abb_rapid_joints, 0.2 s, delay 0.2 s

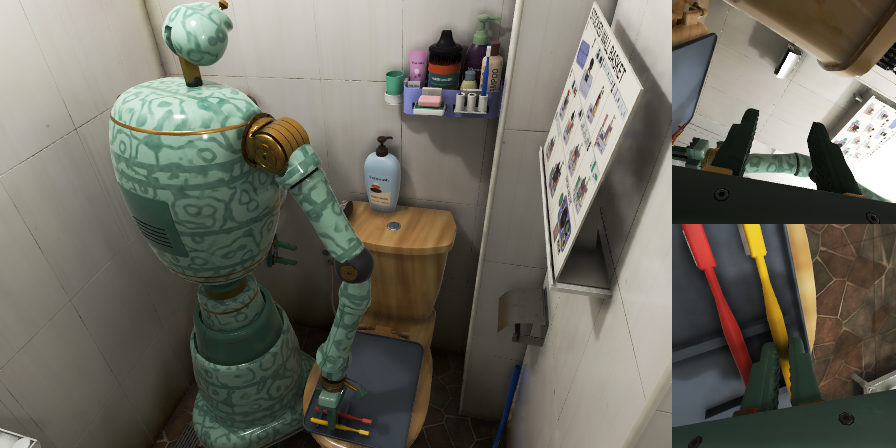R joints 8 40 -111 54 25 -20 -15, -79 -410 30, -30 -10 -95, -90 -28 32, 11. L joints 6 6 -36 45 151 -77 160, 263 -31 215, 16 -99 1, 26 5 96, 45. Torso joints 324. Base. Camera -608 -885 1228, 64 49 -60, 56 -83 -7
T_ROB_R: MoveAbsJ [8.0,39.8,-110.9,54.0,25.3,-20.4,-15.1], vmax, fine, tool0;
T_ROB_R: g_MoveTo 10.5;
T_ROB_L: MoveAbsJ [6.4,6.2,-36.1,45.4,151.3,-76.6,160.3], vmax, fine, tool0;
T_ROB_L: g_MoveTo 44.8;
Set_torso [324.3];
Set_base [0.0,0.0,0.0];

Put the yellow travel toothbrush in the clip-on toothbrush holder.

T_ROB_R: MoveAbsJ [8.2,48.5,-106.3,71.7,22.5,-33.5,-9.8], vmax, fine, tool0;
T_ROB_R: g_MoveTo 0.0;
T_ROB_L: MoveAbsJ [5.7,5.2,-32.8,45.3,148.2,-78.2,144.6], vmax, fine, tool0;
